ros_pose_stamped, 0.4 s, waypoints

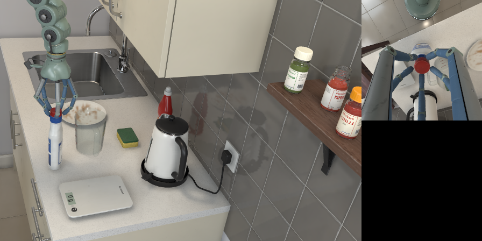R 406 -178 230, 0 0 -100, 97 22 0, 41, tips 0 -26 191, 26 -9 191, 16 22 191, -16 22 191, -26 -9 191. Camera 131 -1548 1100, 41 74 -52, 91 -40 15
pose: {position: {x: 0.4059, y: -0.1777, z: 0.2296}, orientation: {x: 0.623, y: 0.782, z: -0.001, w: 0.000}}
gripper: {position: 0.0415}
thumb: {thumb_x: 0.0000, thumb_y: -0.0264, thumb_z: 0.1912}
index: {index_x: 0.0262, index_y: -0.0085, index_z: 0.1910}
middle: {middle_x: 0.0160, middle_y: 0.0220, middle_z: 0.1910}
ring: {ring_x: -0.0160, ring_y: 0.0220, ring_z: 0.1910}
little: {little_x: -0.0262, little_y: -0.0085, little_z: 0.1910}

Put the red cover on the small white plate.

pose: {position: {x: 0.4064, y: -0.1775, z: 0.2299}, orientation: {x: 0.623, y: 0.782, z: -0.001, w: 0.000}}
gripper: {position: 0.0195}
thumb: {thumb_x: 0.0000, thumb_y: -0.0154, thumb_z: 0.1883}
index: {index_x: 0.0115, index_y: -0.0033, index_z: 0.1869}
middle: {middle_x: 0.0070, middle_y: 0.0092, middle_z: 0.1870}
ring: {ring_x: -0.0074, ring_y: 0.0098, ring_z: 0.1872}
little: {little_x: -0.0124, little_y: -0.0039, little_z: 0.1870}
